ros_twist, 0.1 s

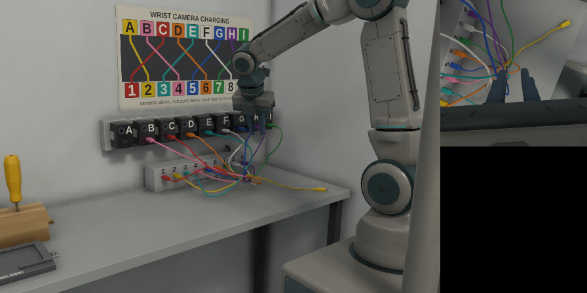R 506 -11 203, 20 -37 -91, -89 -45 -1, 22. Camera -347 766 401, 78 -59 -21, -60 -80 2

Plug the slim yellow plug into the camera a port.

twist: {linear: {x: -0.080, y: -0.133, z: -0.047}, angular: {x: -0.02, y: 0.05, z: -0.73}}
gripper: {position: 0.022}
